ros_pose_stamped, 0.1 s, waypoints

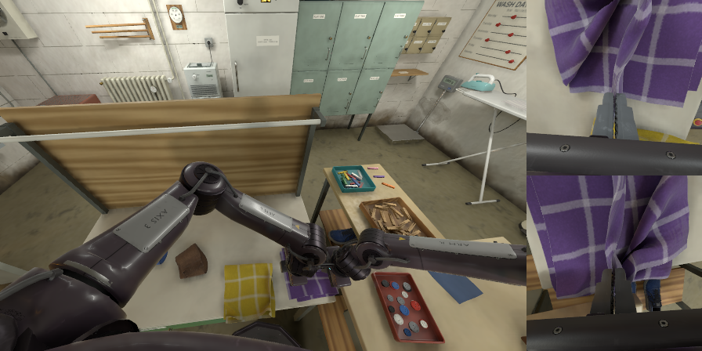R 383 -178 859, 22 10 -97, 94 26 24, 2. L 366 -53 861, 22 6 -97, -94 -27 -23, 2. Base. Head 9 45. Camera 137 10 1550, 70 11 -71, 15 -99 0
right_pose: {position: {x: 0.3829, y: -0.1778, z: 0.8591}, orientation: {x: 0.600, y: 0.791, z: 0.108, w: 0.059}}
right_gripper: {position: 0.0021}
left_pose: {position: {x: 0.3659, y: -0.0531, z: 0.8612}, orientation: {x: -0.794, y: 0.597, z: -0.069, w: 0.092}}
left_gripper: {position: 0.0021}
base: {forward: 0.0000, left: 0.0000, turn_left: 0.000}
head: {pan: 0.149, tilt: 0.779}

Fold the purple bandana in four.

right_pose: {position: {x: 0.3738, y: -0.1816, z: 0.8430}, orientation: {x: 0.600, y: 0.791, z: 0.109, w: 0.059}}
right_gripper: {position: 0.0033}
left_pose: {position: {x: 0.3562, y: -0.0562, z: 0.8446}, orientation: {x: -0.793, y: 0.597, z: -0.071, w: 0.095}}
left_gripper: {position: 0.0030}
base: {forward: 0.0000, left: 0.0002, turn_left: 0.000}
head: {pan: 0.152, tilt: 0.773}
